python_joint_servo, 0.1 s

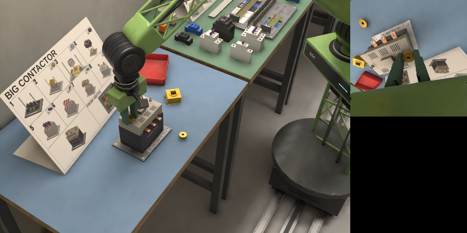R joints -10 46 78 0 55 -112, 982 161 127, 0 0 -100, 85 53 0, 25. Torso joints 629. Base. Camera 1154 1017 1024, -24 -66 -71, -94 34 1
arm.servo_j([-0.172, 0.808, 1.369, 0.003, 0.963, -1.954])
arm.gripper.move(0.025)
torso.move(0.629)
base.move(0.000, 0.000, 0.000)

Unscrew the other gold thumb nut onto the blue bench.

arm.servo_j([-0.172, 0.808, 1.368, 0.004, 0.964, -2.312])
arm.gripper.move(0.016)
